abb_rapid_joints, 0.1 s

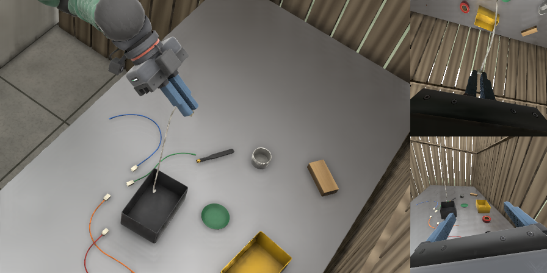R joints 23 -1 -5 87 80 -71 92, 863 20 244, 28 96 -7, 91 -24 33, 110. L joints 27 43 -9 125 29 -86 31, 780 397 464, 81 4 -58, -5 100 0, 9. Torso joints 916. Camera 1108 -235 1405, -23 52 -82, 79 59 16
T_ROB_R: MoveAbsJ [23.0,-1.1,-5.2,86.6,79.7,-71.0,92.4], vmax, fine, tool0;
T_ROB_R: g_MoveTo 110.0;
T_ROB_L: MoveAbsJ [26.7,42.9,-8.9,124.8,29.3,-86.1,30.7], vmax, fine, tool0;
T_ROB_L: g_MoveTo 8.8;
Set_torso [915.7];

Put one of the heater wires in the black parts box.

T_ROB_L: MoveAbsJ [26.8,41.8,-10.2,125.2,26.0,-89.2,33.8], vmax, fine, tool0;
T_ROB_L: g_MoveTo 0.4;
